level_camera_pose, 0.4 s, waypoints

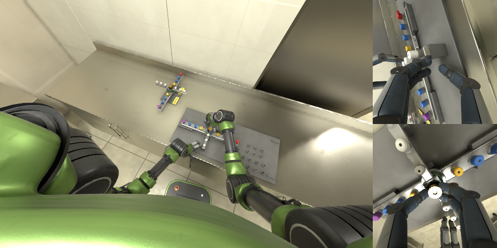R 164 842 416, 4 100 -4, 67 -6 -74, 15, tips 0 -18 144, 12 16 146, -12 13 146. L 76 876 300, 67 62 41, -53 79 -32, 13, tips 0 16 145, 12 -14 146, -12 -14 146. Base. Camera 941, 0 88 47, 100 0 0
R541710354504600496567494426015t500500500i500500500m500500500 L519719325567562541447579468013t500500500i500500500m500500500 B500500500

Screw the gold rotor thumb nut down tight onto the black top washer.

R541710354502600496528495404002t500499500i500501500m500501500
